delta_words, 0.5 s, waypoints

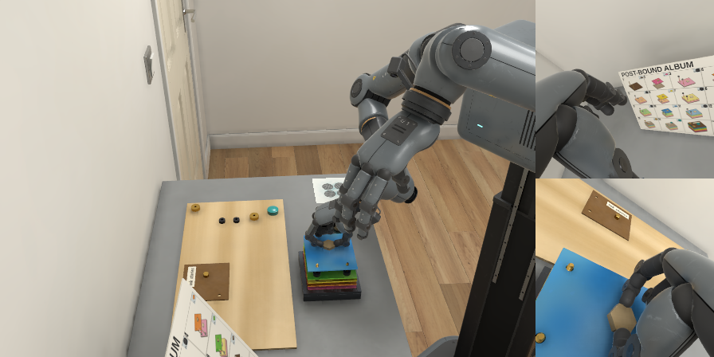R 121 918 1020, -1 100 -1, -98 -1 21, 13, tips 17 25 108, 25 63 110, 6 45 63, -14 43 57. L 139 491 635, 0 100 0, 79 0 61, 96, tips 17 13 122, 29 -106 123, 6 -107 125, -18 -107 121. Base. Camera 1858, -2 58 82, 100 3 0

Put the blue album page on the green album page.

R down 8 close 13t500503498i499490495m500500500r500500500 L right 0
